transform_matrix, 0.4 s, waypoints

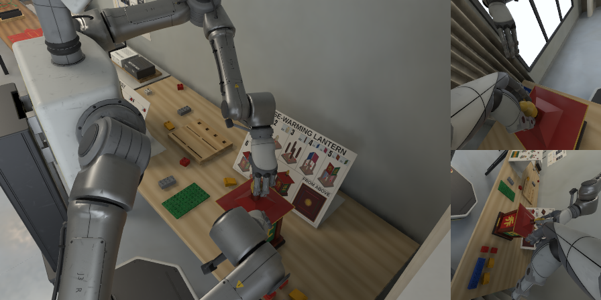R 288 -433 333, 42 -31 -85, 37 92 -15, 104, tips 9 -10 133, 25 112 135, 7 113 135, -11 113 131. L 419 -224 278, 0 1 -100, 38 93 1, 30, tips 14 -25 135, 26 -71 136, 7 -70 136, -11 -44 71. Base. Camera -26 -752 1031, 40 63 -67, 85 -53 1
right matrix: -0.829 0.371 0.418 0.288 0.255 0.916 -0.309 -0.433 -0.498 -0.150 -0.854 0.333; gripper: 0.104; thumb: 0.009 -0.010 0.133; index: 0.025 0.112 0.135; middle: 0.007 0.113 0.135; ring: -0.011 0.113 0.131
left matrix: -0.926 0.377 -0.001 0.419 0.377 0.926 0.012 -0.224 0.005 0.011 -1.000 0.278; gripper: 0.030; thumb: 0.014 -0.025 0.135; index: 0.026 -0.071 0.136; middle: 0.007 -0.070 0.136; ring: -0.011 -0.044 0.071
base: 0.000 0.000 0.000

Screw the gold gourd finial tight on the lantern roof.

right matrix: -0.829 0.371 0.418 0.289 0.253 0.916 -0.310 -0.432 -0.498 -0.151 -0.854 0.333
left matrix: -0.901 0.433 0.005 0.420 0.433 0.901 0.005 -0.223 -0.002 0.006 -1.000 0.278; gripper: 0.012; thumb: 0.016 -0.043 0.131; index: 0.025 -0.061 0.133; middle: 0.007 -0.065 0.133; ring: -0.011 -0.044 0.068
